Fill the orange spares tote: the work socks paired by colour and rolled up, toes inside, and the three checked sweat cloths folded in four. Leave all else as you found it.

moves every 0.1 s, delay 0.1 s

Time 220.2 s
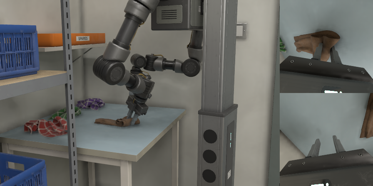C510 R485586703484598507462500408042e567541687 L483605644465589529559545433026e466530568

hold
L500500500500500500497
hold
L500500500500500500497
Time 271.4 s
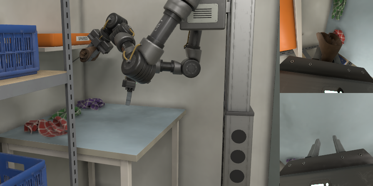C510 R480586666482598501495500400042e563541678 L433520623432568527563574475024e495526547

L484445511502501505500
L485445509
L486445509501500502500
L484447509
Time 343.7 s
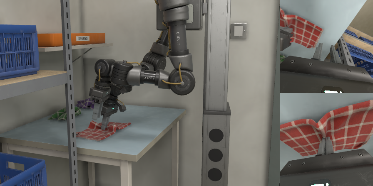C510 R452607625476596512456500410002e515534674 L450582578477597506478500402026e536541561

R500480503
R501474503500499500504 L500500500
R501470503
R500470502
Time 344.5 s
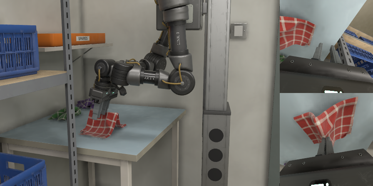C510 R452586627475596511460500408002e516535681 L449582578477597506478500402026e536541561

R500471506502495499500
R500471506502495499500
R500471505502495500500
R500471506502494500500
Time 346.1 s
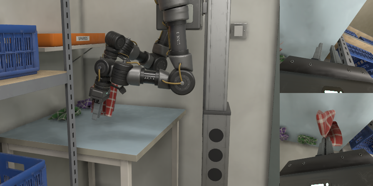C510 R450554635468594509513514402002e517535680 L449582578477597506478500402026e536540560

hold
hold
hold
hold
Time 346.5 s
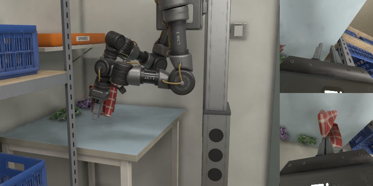C510 R451554635468594509513514402002e517535680 L449582578477597506478500402026e536540560

hold
hold
hold
hold
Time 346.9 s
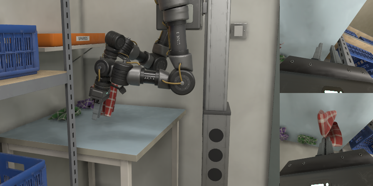C510 R450554635468594509513514402002e517535680 L449582578477597506478500402026e536540560

hold
hold
hold
hold
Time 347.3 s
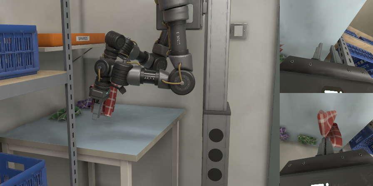C510 R450554635468594509513514402002e517535680 L449582578477597506478500402026e536540560

hold
hold
hold
hold
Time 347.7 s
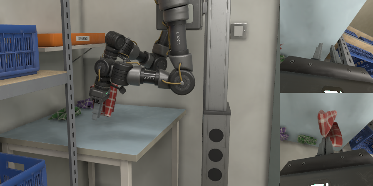C510 R450554635468594509513514402002e517535680 L449582578477597506478500402026e536540560

hold
hold
hold
hold
hold
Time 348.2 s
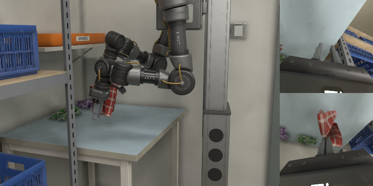C510 R450554635468594509513514402002e517535680 L449582578477597506478500402026e536540560

hold
hold
R499497501501496503500
R497494503501493505500
R495491504502489508500
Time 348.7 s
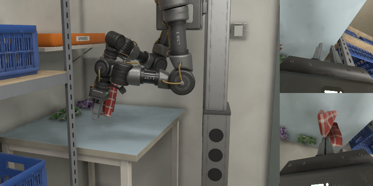C510 R450554635467594509514514402002e517535681 L449582578477597506478500402026e536540560

R494489505502487510500
R494487505502485512500
R494486506502484511500
R494486505504484510500
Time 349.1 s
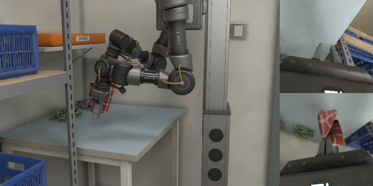C510 R448549637452588504530520407002e517535690 L449582578477597506478500402026e536540560

R494487504506484509500
R493487504507483507500
R493487504508483506500
R494487504509484505500
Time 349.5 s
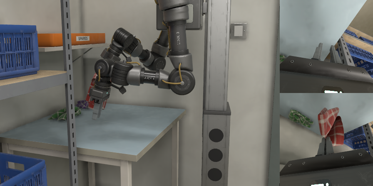C510 R445544639443582498547531418002e517534695 L449582578477597506478500402026e536540560

R494487504509484506500
R494487504509483506500
R494487504509483506500
R494486504509484506500
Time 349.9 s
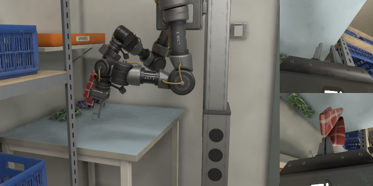C510 R443539640437578494561545435002e517534696 L449582578477597506478500402026e536540560

R493484504509484506500
R493479504509484507500
R492474505509485508500
R492471505509485509500
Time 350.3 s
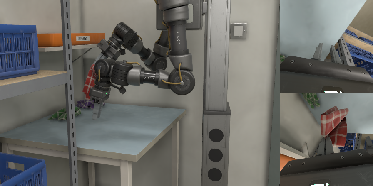C510 R440532641433573489569557455002e519535694 L449582578477597506478500402026e536540560

R491471505510485509500
R492471505510485509500
R492470505509486509500
R493464505507489509500e500500469
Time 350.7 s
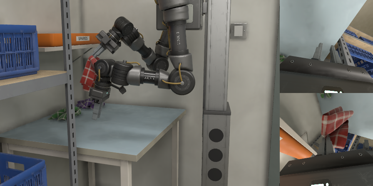C510 R437520643427566484568570478002e521537686 L449582578477597506478500402026e536540560

R493457504506493509500e489496474
R493451505505496510500
R493449505504497510500
R493450505503498510500e468486502
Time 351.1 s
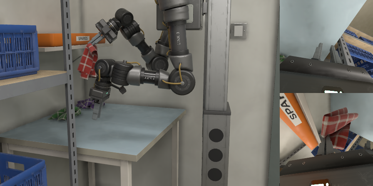C510 R434503645421558481561579489002e515534677 L450582578477597506478500402026e536540560

R494451504503498510500e466484506
R495459504503498508500e471486504
R497469502502498506500
R498480501501499504500
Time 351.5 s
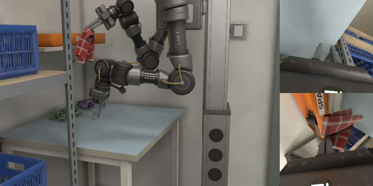C510 R432487647416550481552585494002e506530678 L449582578477597506478500402026e536540560

R499488501501500503500
hold
R500498501
R500500500
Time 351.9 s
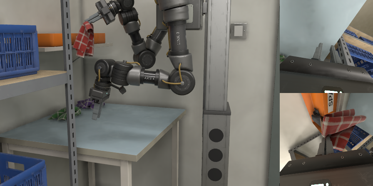C510 R432482647414547481548587495002e502527677 L449582578477597506478500402026e536540560

hold
hold
hold
hold
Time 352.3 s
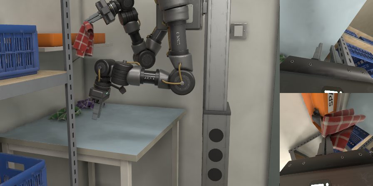C510 R432482647414547481548587495002e502527677 L449582578477597506478500402026e536540560

hold
R500500500500499500500
R500500500
hold
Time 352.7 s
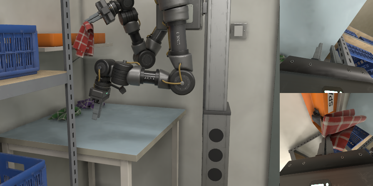C510 R432482647414547481548587495002e502527677 L449582578477597506478500402026e536540560

hold
hold
hold
hold
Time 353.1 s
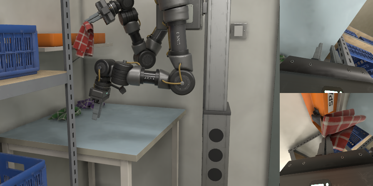C510 R432482647414547480548587496002e502528677 L449582578477597506478500402026e536540560

hold
R502510500500501498500
R503521499500501496500
R505536499499501493500
R507546499499501491500
